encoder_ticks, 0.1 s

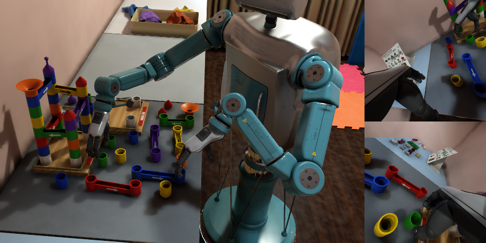R joints 60 22 -41 68 54 -64 -16, 646 -155 820, 0 0 -100, 76 65 0, 57, tips 15 11 124, 21 82 126, 4 82 125. L joints 46 33 -38 133 26 -108 52, 462 167 916, 0 0 -100, -100 0 0, 96, tips 15 12 123, 21 -106 124, 4 -106 125. Torso joints 256. Base. Camera 960 863 1663, -44 -69 -57, -86 51 4
2732,2298,1582,2821,2662,1320,1862,57,15,11,124,21,82,126,4,82,125,2568,2421,1616,3560,2343,815,2640,96,15,12,123,21,-106,124,4,-106,125,256,0,0,2048

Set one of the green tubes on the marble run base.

2719,2286,1579,2790,2659,1348,1842,46,15,17,124,21,77,125,4,78,125,2568,2421,1616,3560,2343,815,2640,96,15,12,123,21,-106,124,4,-106,125,256,0,0,2048
